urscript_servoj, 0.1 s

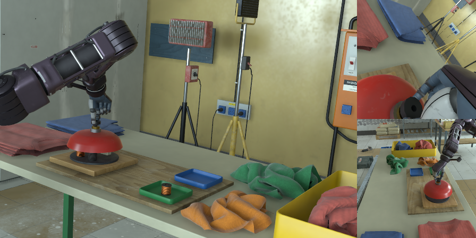R joints 124 25 -129 105 80 -38 62, 537 -25 159, -1 0 -100, 91 40 0, 14, tips 12 21 104, 12 59 105, 5 36 60, -8 34 54, -18 33 49. Torso joints 568. Base. Camera -644 -1062 505, 84 51 -20, 53 -84 7
servoj([2.1633, 0.4419, -2.2547, 1.8266, 1.4035, -0.6690, 1.0893])
rq_move(211)
set_thumb([0.012, 0.021, 0.104])
set_index([0.012, 0.059, 0.105])
set_middle([0.005, 0.036, 0.060])
set_ring([-0.008, 0.034, 0.054])
set_little([-0.018, 0.033, 0.049])
set_torso([0.568])
set_base([0.000, 0.000, 0.0000])

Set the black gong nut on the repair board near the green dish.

servoj([2.0011, 0.5619, -2.0545, 1.7238, 1.6905, -0.6733, 0.3527])
rq_move(255)
set_thumb([0.015, 0.038, 0.099])
set_index([0.015, 0.042, 0.100])
set_middle([0.005, 0.036, 0.058])
set_ring([-0.008, 0.034, 0.052])
set_little([-0.017, 0.033, 0.047])
set_base([0.000, 0.000, 0.0001])
